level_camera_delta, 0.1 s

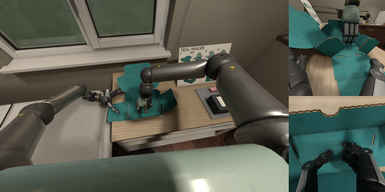R -4 648 341, -6 100 -1, -98 -6 -16, 25, tips 0 -21 145, 23 21 147, 0 21 146, -23 21 146. L -167 632 399, 98 17 -4, -4 0 -100, 126, tips 0 94 133, 23 -103 128, 0 -84 142, -23 -99 131. Base. Head -5 55. Camera 670, 0 82 57, 100 0 0

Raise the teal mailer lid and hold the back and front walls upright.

R500509500500500502508t500492502i500500499m500500500r500500500 L500500501500500500500t500500500i500500500m500501501r500500500 B500500500 E500500
